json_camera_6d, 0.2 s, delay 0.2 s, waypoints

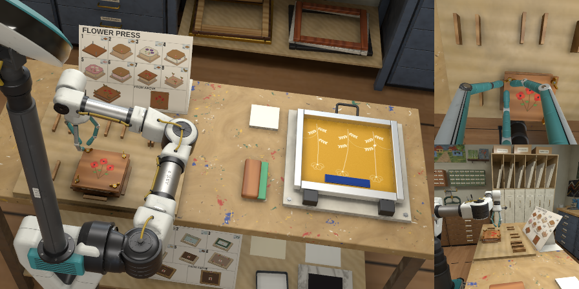R -457 -1 1999, -6 62 78, 82 48 -32, 18, tips 0 -16 199, 14 8 200, -13 7 200. Base. Camera 1695, 6 -62 -78
{"arm": {"position": [-0.457, -0.001, 1.999], "rotation": [0.570, -0.624, 0.534, 0.820, 0.476, -0.319], "gripper": 0.018, "thumb": [0.000, -0.016, 0.199], "index": [0.014, 0.008, 0.200], "middle": [-0.013, 0.007, 0.200]}, "base": [0.000, 0.000, 0.000]}

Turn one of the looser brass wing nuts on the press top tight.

{"arm": {"position": [-0.456, 0.004, 2.019], "rotation": [0.565, -0.626, 0.537, 0.823, 0.472, -0.316], "gripper": 0.019, "thumb": [0.000, -0.015, 0.199], "index": [0.014, 0.008, 0.199], "middle": [-0.013, 0.007, 0.200]}, "base": [-0.001, 0.000, 0.000]}
